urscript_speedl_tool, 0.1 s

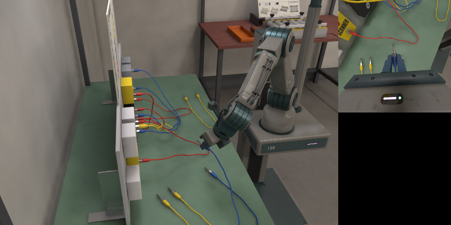R 116 662 857, -35 82 45, 80 1 60, 13. Base. Camera 821, -1 52 85, 100 2 0

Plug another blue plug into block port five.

speedl(in_tool([0.242, 0.084, -0.053, 0.29, 0.07, -0.46]), a=5)
rq_move(254)
set_base([0.000, 0.000, 0.00])
